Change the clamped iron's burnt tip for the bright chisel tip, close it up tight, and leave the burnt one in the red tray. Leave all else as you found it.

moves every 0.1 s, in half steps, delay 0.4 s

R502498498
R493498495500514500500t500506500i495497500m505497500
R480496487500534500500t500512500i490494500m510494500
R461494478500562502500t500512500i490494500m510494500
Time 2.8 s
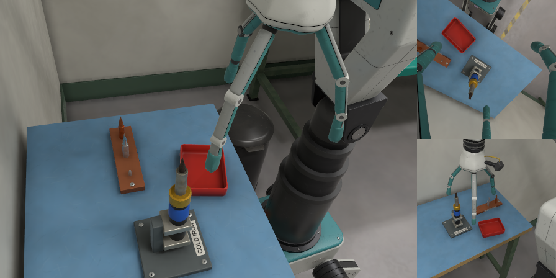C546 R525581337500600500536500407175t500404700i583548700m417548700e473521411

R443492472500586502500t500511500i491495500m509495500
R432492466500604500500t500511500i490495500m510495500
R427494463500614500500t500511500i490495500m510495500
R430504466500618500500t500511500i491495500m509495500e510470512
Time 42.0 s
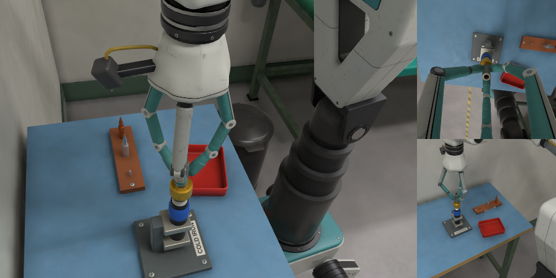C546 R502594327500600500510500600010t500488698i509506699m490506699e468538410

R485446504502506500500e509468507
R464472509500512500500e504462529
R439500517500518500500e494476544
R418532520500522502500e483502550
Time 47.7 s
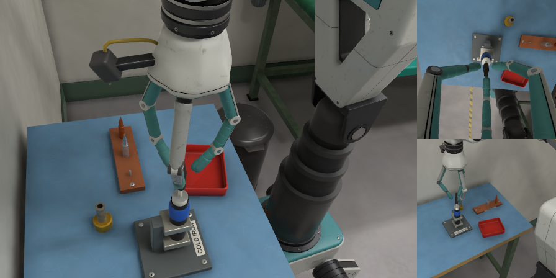C546 R502594326500600500513500599025t500481700i516509700m484510699e470530411

Rt500503500i498499500m502499500
Rt500505500i496497500m504498500
Rt500505500
Rt500505500i496497500m504498500
Rt500505500i495498500m504498500
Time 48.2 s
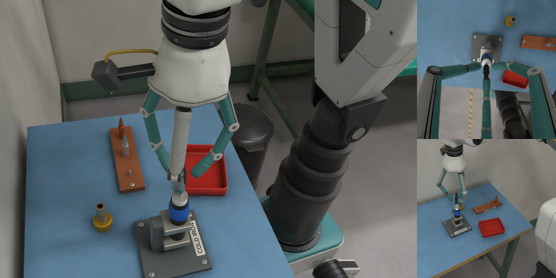C546 R502596326500600500513500599025t500481700i516509700m484510699e469532411

Rt500505500i495498500m504497500
Rt500505500i495498500m504497500
Rt500501500i499499500m500499500
Rt500505498i494496497m506497498
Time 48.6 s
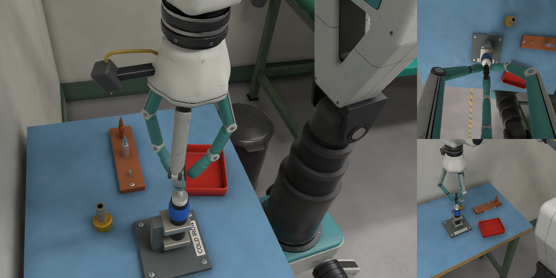C546 R502596326500600500513500599014t500487700i512506700m488507699e469532411

Rt500509496i488493495m511494495
R504494499t500511495i487493494m512493494
R504474499t500510496m512493495
R504454501e508472501
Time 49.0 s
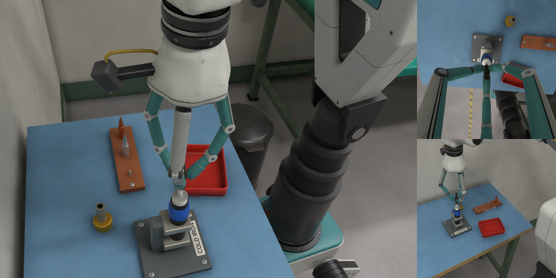C546 R502596326500600500513500599009t500489700i510506700m490506700e469532411

R503442505t500509497
R506446511500498500500
R512466528500494500500
R517492551500490500500
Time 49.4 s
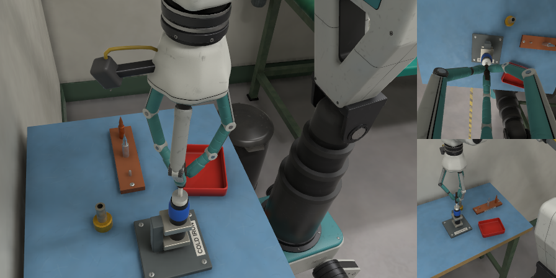C546 R502594326500600500513500599007t500491699i509505699m491505699e469532411

R523524576500486500500
R529548593502482500500
R533570604502482500500e469540576
R533584606502480498500e470548579
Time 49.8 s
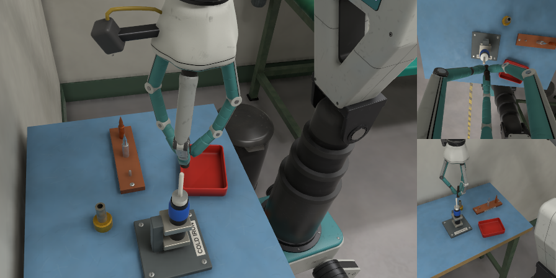C546 R503587329500600500511500599007t500491699i508505699m491506699e470527413

R534596602502482498500e470558579
R531604595500482498500e475566573
R526608583500484500500e481566562
R525606566500488500500
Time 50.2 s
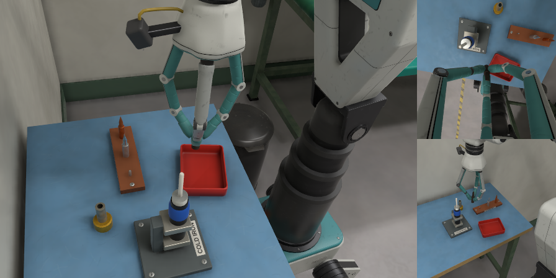C546 R507595345499600500502500600007t500491699i508505699m491506699e466531423

R518594545502492500500
R513576524
R506548511
R504524503500498500500
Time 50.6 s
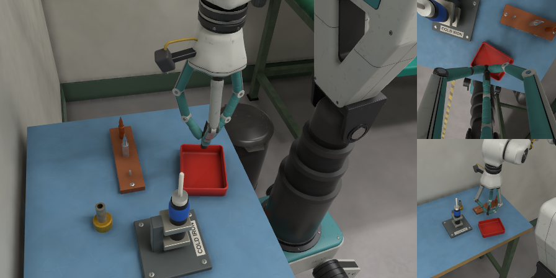C546 R511612360500600500492500600007t500491699i508505699m491506699e461540435

hold
hold
Rt500508497i488492495m512494495
hold
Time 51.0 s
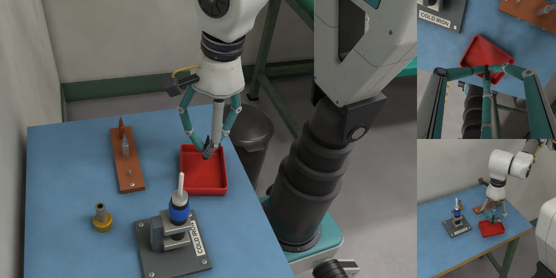C546 R513625365500600501489499599007t500491699i508505699m491506699e460549438

R502504498
R502518498
R502530498
R502538498
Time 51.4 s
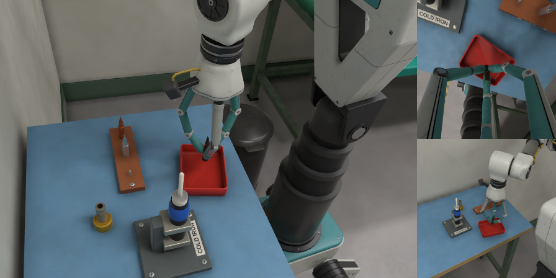C546 R513625365500600500488500599007t500491699i508505699m491506699e460550439

R502538500
R504536501
R502528500
hold
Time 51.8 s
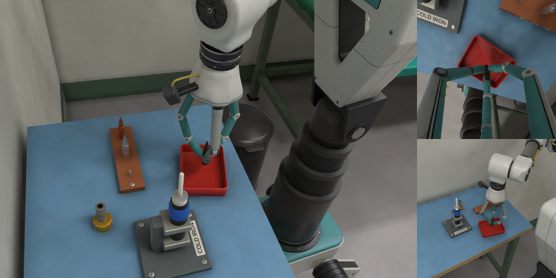C546 R513629365500600500488500599007t500491699i509505699m491506699e460552439

R502506498
hold
hold
Rt500504499i494496498m506496498
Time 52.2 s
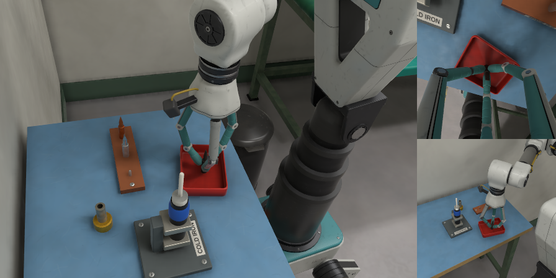C546 R513634365500600500488500599007t500491699i509505699m491506699e460556439

Rt500501500i500500501m500500501
Rt500499500i501501500m499501500
Rt500498500i501501500m499501500
Ri502501499m498501499
Rt500497500
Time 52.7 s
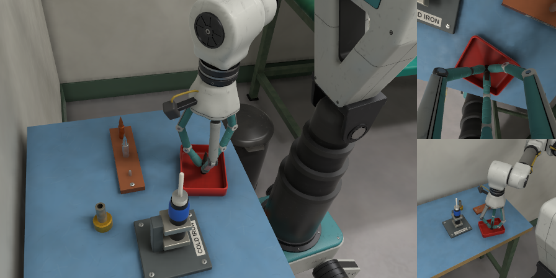C546 R513635365500600500488500599007t500491699i509505699m491506699e460557439

Rt500494500i506503500m495503500
Rt500494500i505503500
hold
Rt500498500m498500500
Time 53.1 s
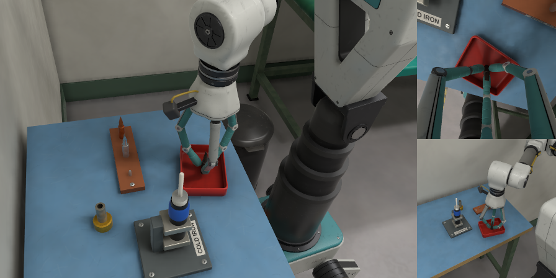C546 R513635365500600500488500599012t500488699i511506699m489507699e460557439

R502486498m499500500
R502464498
R502444498
R502432500
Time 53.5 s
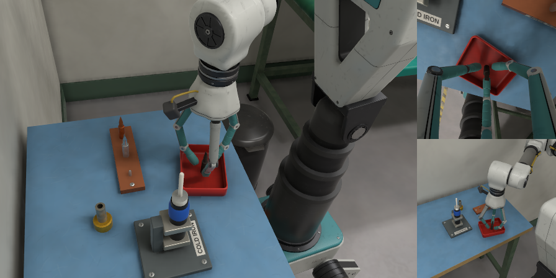C546 R513635365500600500488500599024t500482699i516509699m485510699e460557439

R490432501500504500500
R471438504500512500500
R440446508500522500500
R409454515500532500500
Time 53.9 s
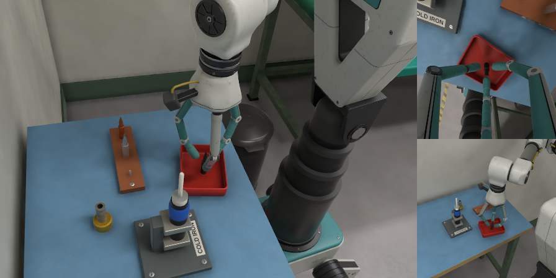C546 R513629365500600500488500599025t500481699i516509699m484509699e460554439

R386464518500540500500e504482583
R372474520500544500500
R374486520500544500500
R384500518502540502500
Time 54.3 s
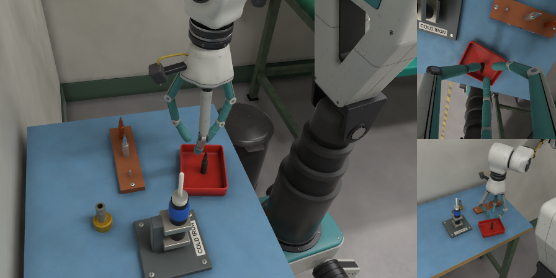C546 R506619366500600500496500600025t500481699i516509699m484509699e460548443

R411514515502532502500
R444528510502520502500
R471528504500512502500
R490518501
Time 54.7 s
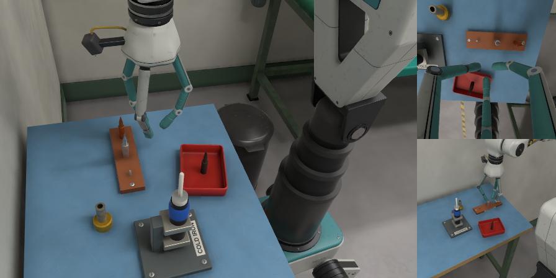C546 R486616369501600500521500598025t500481699i516509699m484509699e461546456

hold
hold
hold
R502518498t500502500i499499500m501499500
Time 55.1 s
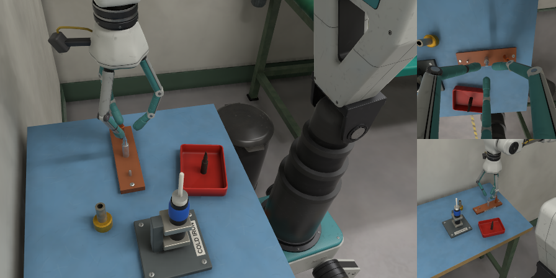C546 R476620371500600500532500595025t500481699i516509699m484509699e461549460

R502536498t500503499i495497499m504497499
R502552498t500501500i499499500m501499500e499526504
R502556498t500502499i496498499m504498499
R502552498t500500501i502501501m499501501
R504546499
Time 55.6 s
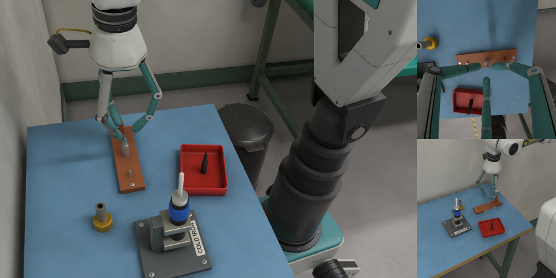C546 R475621371500600500533500594024t500481699i516509699m484509699e461550461

R504530499t500499501
R502514498
hold
hold
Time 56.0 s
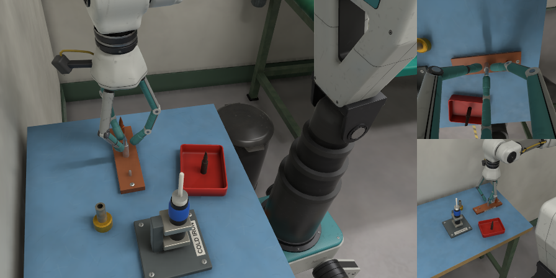C546 R475630371500600500533500594017t500484699i513507699m487507699e461554461

hold
Rt500503500i497498500m503498500
Rt500505500i495497500m505497500
Rt500505500i495497500
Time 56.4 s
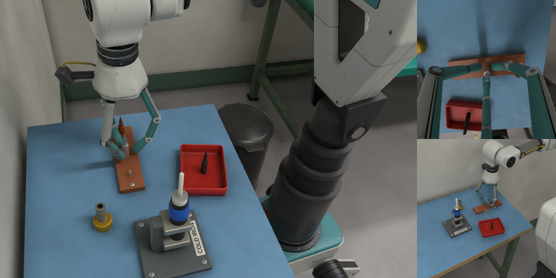C546 R475634370500600500533500595021t500483700i515508700m486508700e461556460

Rt500505500i495497500m505497500
Rt500505500i495497500m505497500
Rt500501499i498499499m502499499
Rt500504498i493496497m506496497
Rt500509496i488493494m512493494
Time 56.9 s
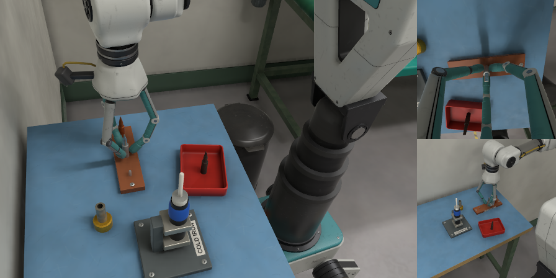C546 R475634370500600500533500595011t500488700i510506700m490506700e461556461

R502494498t500510496i487493494m513493494
R502476498
R504454499t500509497m512493495
R509434491500498500500i487493495
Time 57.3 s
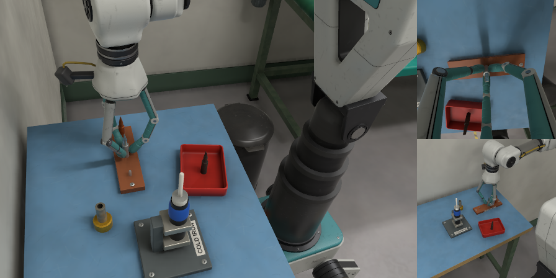C546 R475634370500600500533500595008t500489699i509505700m491505700e461556461

R515422478
R529410456500494500500
R542402433502492500500e498438427
R553396413502488500500
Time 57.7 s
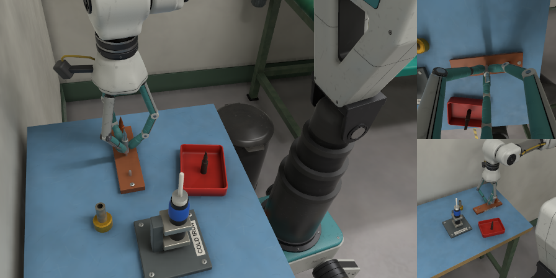C546 R475630370500600500533500594007t500490699i509505699m492505699e461555461

R561396402500488500500
R566398394500486498500
R568402393500486498500
R568408391500486500500e529440383
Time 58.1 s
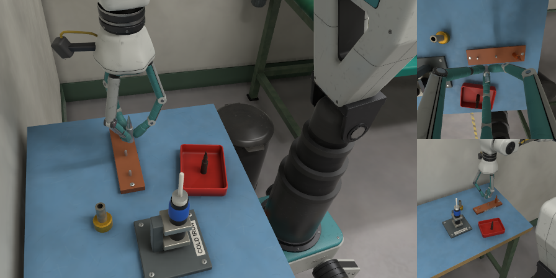C546 R480615363500600500529500596007t500490699i509505699m492505699e460547454

R568414391500486500500
R563430400500488500500
R555448415500490500500
R539478441498492500500
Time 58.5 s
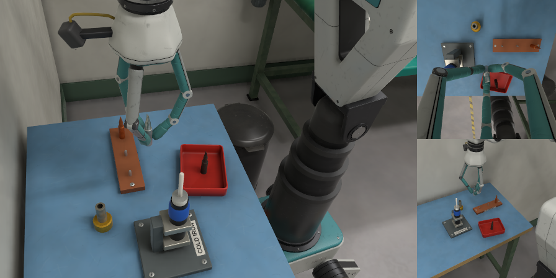C546 R490599346500600501522499598007t500490699i509505699m492505699e462537434

R526498463
R515506482
hold
hold
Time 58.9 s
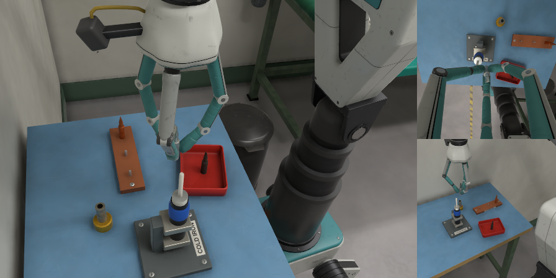C546 R500588330500600501515499599007t500490699i509505699m492505699e468529416

hold
R500506498
R500512498
R500516498
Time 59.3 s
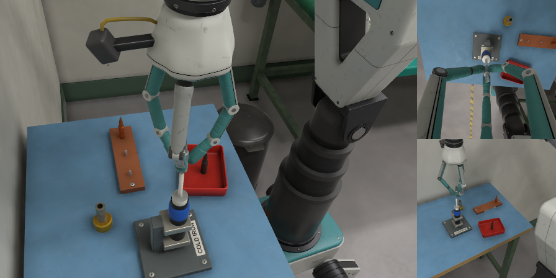C546 R502589327500600500514500599007t500490699i509505699m492505699e470529412

R502516500
R502512500
hold
hold
hold
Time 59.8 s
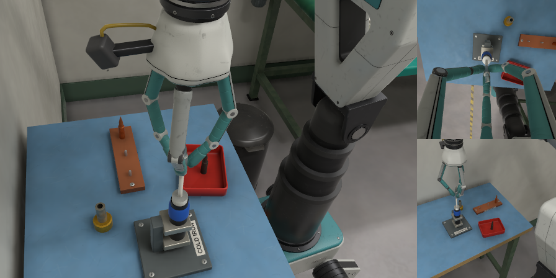C546 R502590326500600500514500599007t500490699i509505699m492505699e470530411

hold
R502510498e500500500
R503524496
R503532496
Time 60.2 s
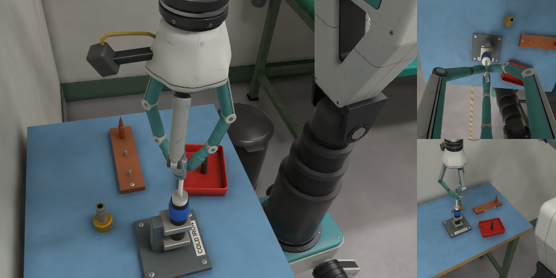C546 R502592327500600500514500599007t500490699i509505699m492505699e469531412

R504530499
R504520499
R502510498
R502504498
hold
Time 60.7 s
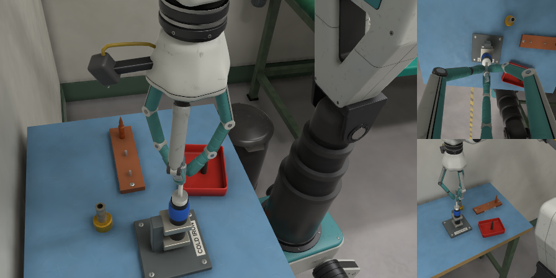C546 R502595326500600500514500599007t500490699i509505699m491505699e469532411

Rt500507498
hold
Rt500504499i493496498m506496498
Rt500501500i500500501m500500501
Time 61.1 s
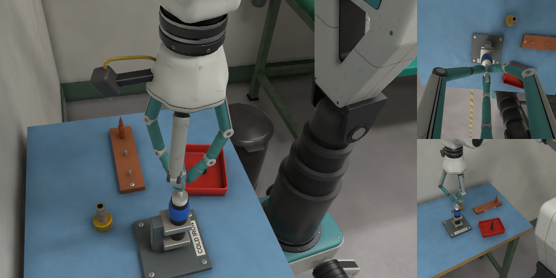C546 R502598326500600500514500599007t500490699i509505699m492505699e469533411

Rt500499500i501501500m499501500
Rt500498500i501501500m499501500
Ri502501499m498501499
Rt500497500
Rt500493500i507504500m494504500
Rm494503500
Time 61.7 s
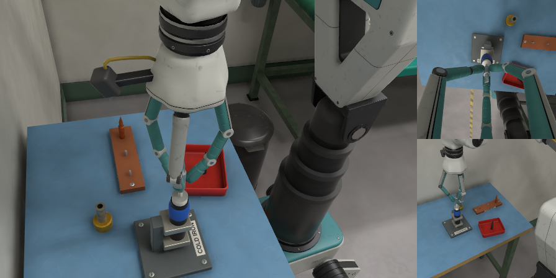C546 R502598326500600500514500599010t500489699i510506700m490506700e469533411

hold
Rm498501500
R502484498t500499500
R502460498
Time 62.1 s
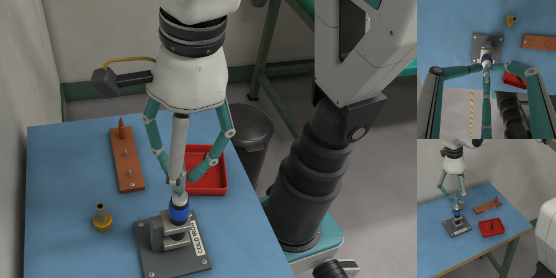C546 R502598326500600500514500599020t500483699i514508700m486508699e469533411

R502438498
R504426501
R498430502e512462502
R483448504502504500500
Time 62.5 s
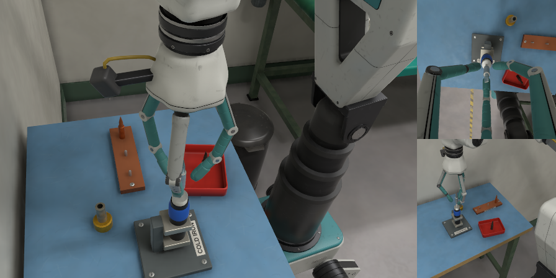C546 R502597326500600500514500599026t500481699i517510700m483510699e469533411

R460474510502510502500
R435506517500518500500
R412538524500522500500
R399568528500524500500
